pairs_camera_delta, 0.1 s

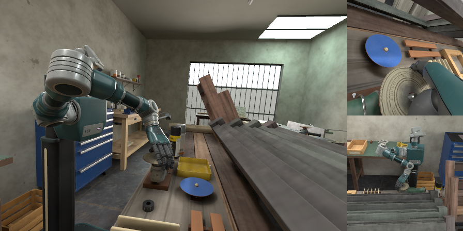R -56 182 626, -11 99 10, 62 14 -77, 96, tips 15 -19 119, 21 116 117, 4 113 120, -13 113 118, -28 109 99. Base. Camera 354, 7 -99 -11

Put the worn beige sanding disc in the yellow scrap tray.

position x=+0 y=-4 z=-1 thumb thumb_x=+0 thumb_y=+11 thumb_z=+4 index index_x=+0 index_y=-9 index_z=+4 middle middle_x=+0 middle_y=-1 middle_z=+1 ring ring_x=+1 ring_y=-2 ring_z=+1 little little_x=+0 little_y=+0 little_z=+1 | base forward=+0 left=+0 turn_left=+0.0
